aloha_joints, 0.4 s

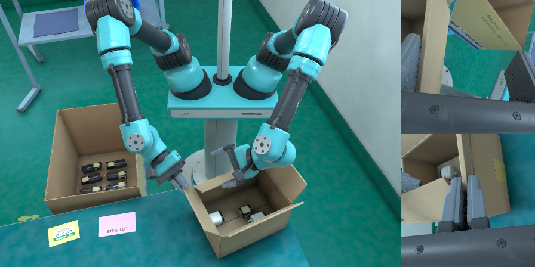R joints 1 33 105 77 25 94, 641 -137 216, 54 63 -56, 37 -77 -51, 4. L joints -14 42 95 49 52 113, 583 -21 230, -9 -83 -55, -70 -34 63, 94. Camera 1226 -61 1119, -66 -2 -75, -2 100 -2
[-0.242, 0.725, 1.661, 0.863, 0.899, 1.973, 1.00, 0.011, 0.583, 1.824, 1.339, 0.431, 1.639, 0.05]

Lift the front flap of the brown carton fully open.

[-0.361, 0.612, 1.864, 0.916, 0.649, 1.841, 1.00, 0.010, 0.584, 1.825, 1.335, 0.423, 1.635, 0.00]
